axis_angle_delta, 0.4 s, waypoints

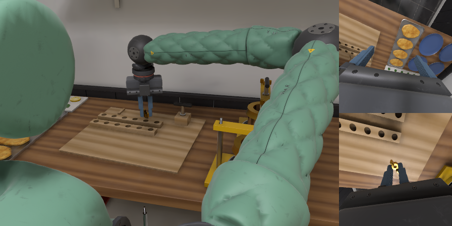R 782 -21 125, 1 0 -100, 23 -97 0, 16. L 696 376 317, 0 0 -100, 0 100 0, 110. Camera -158 -247 582, 89 14 -43, 15 -99 -2

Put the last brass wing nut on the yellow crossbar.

right position: -7.4 -12.9 6.8; rotation: 0.01 0.18 0.98 2.6; gripper: 0.0
left position: 0.0 0.1 0.0; rotation: 0.91 0.28 0.30 0.1
